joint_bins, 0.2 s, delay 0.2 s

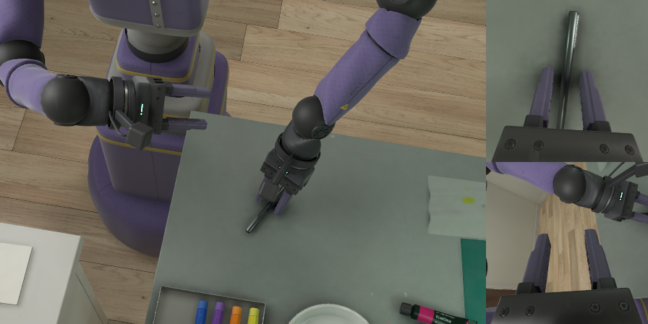R joints 48 4 -37 104 -92 74 9, 303 139 226, -25 93 -25, 70 0 -71, 34. L joints -46 111 7 119 49 -18 -138, 331 260 15, 40 -22 -89, -48 -88 0, 26. Torso joints 291. Camera 790 234 1076, -44 -3 -90, -16 99 5

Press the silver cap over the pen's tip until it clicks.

128 128 128 128 128 128 128 127 173 143 92 146 142 133 127 111 128
